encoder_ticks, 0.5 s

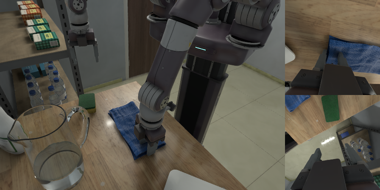R joints 19 20 36 94 0 30 -75, 410 -311 153, 0 0 -100, 83 -56 0, 80. L joints -9 58 19 80 9 25 -17, 488 107 18, -3 -6 -100, -31 -95 7, 38. Torso joints 874. Camera 795 336 532, -60 -51 -62, -66 75 3
2266,2276,2461,3120,2046,2385,1192,80,1946,2706,2259,2958,2149,2331,1850,38,874

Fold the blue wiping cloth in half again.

2266,2277,2461,3118,2046,2386,1193,80,1939,2714,2259,2952,2150,2329,1856,30,874
